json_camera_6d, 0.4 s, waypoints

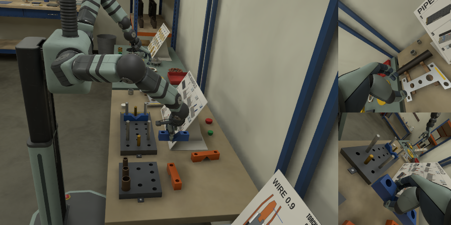R 5 105 1261, -6 88 47, -16 -47 87, 24, tips 12 20 104, 20 57 105, 5 57 105, -9 36 46. L -149 -299 1745, -8 88 46, -83 19 -52, 37, tips 12 -14 104, 20 -65 105, 5 -64 105, -8 -34 55. Base. Camera 808, 8 -88 -46
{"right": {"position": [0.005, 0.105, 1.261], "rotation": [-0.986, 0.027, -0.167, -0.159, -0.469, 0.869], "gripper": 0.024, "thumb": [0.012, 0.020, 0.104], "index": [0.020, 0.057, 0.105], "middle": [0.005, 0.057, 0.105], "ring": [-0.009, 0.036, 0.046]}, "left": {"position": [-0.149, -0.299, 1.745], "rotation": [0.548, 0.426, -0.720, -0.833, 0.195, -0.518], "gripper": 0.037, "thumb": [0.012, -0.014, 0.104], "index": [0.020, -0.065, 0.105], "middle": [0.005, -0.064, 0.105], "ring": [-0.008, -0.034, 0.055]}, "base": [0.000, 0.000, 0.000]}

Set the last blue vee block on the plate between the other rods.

{"right": {"position": [0.006, 0.106, 1.261], "rotation": [-0.985, 0.021, -0.170, -0.160, -0.467, 0.869], "gripper": 0.009, "thumb": [0.016, 0.050, 0.093], "index": [0.018, 0.042, 0.100], "middle": [0.005, 0.041, 0.098], "ring": [-0.009, 0.036, 0.046]}, "left": {"position": [-0.147, -0.299, 1.744], "rotation": [0.546, 0.431, -0.718, -0.833, 0.193, -0.518], "gripper": 0.038, "thumb": [0.012, -0.014, 0.104], "index": [0.020, -0.065, 0.105], "middle": [0.005, -0.065, 0.105], "ring": [-0.008, -0.034, 0.055]}, "base": [-0.040, 0.039, -0.003]}
